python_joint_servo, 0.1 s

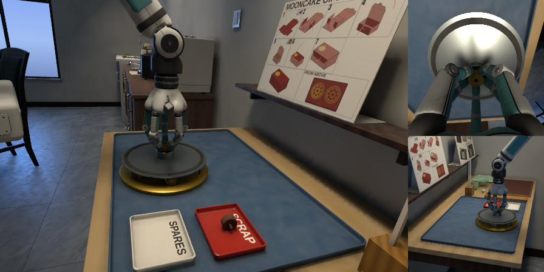R joints 21 20 122 0 38 -121, 466 -159 93, 0 0 -100, -17 99 0, 29, tips 0 -22 147, 21 -7 147, 13 18 147, -14 19 148, -21 -7 147. Torso joints 653. Camera 159 -697 342, 59 73 -34, 79 -61 7
arm.servo_j([0.373, 0.342, 2.136, -0.004, 0.661, -2.107])
arm.gripper.move(0.029)
arm.move_thumb(0.000, -0.022, 0.147)
arm.move_index(0.021, -0.007, 0.147)
arm.move_middle(0.013, 0.018, 0.147)
arm.move_ring(-0.014, 0.019, 0.148)
arm.move_little(-0.021, -0.007, 0.147)
torso.move(0.653)

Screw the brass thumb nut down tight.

arm.servo_j([0.373, 0.343, 2.136, -0.005, 0.661, -2.074])
arm.gripper.move(0.014)
arm.move_thumb(0.000, -0.017, 0.145)
arm.move_index(0.015, -0.005, 0.144)
arm.move_middle(0.010, 0.014, 0.144)
arm.move_ring(-0.009, 0.012, 0.144)
arm.move_little(-0.015, -0.005, 0.144)
